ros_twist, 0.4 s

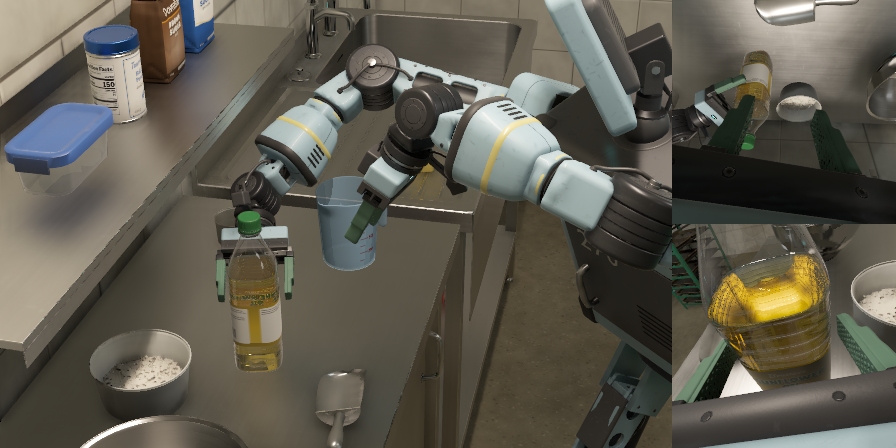R 608 -304 129, 44 83 -34, 88 -47 0, 98. L 523 -97 329, 31 -32 -89, 82 57 8, 56. Camera 1235 1102 1125, -42 -76 -49, -87 50 -3

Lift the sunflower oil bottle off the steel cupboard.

right_twist: {linear: {x: 0.020, y: 0.040, z: 0.000}, angular: {x: 0.00, y: 0.00, z: 0.01}}
right_gripper: {position: 0.088}
left_twist: {linear: {x: 0.000, y: 0.001, z: 0.000}, angular: {x: 0.00, y: 0.00, z: 0.00}}
left_gripper: {position: 0.056}
